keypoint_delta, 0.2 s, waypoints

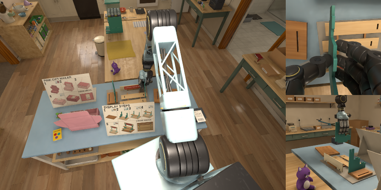R 16 959 828, -8 100 -1, -99 -8 -6, 0, tips 0 -13 175, 30 10 178, 0 10 178, -30 10 178. Camera 1214, 0 80 59, 100 0 0

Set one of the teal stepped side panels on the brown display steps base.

R553510496496500500505501501t500520490i500488495m500488495r500488495
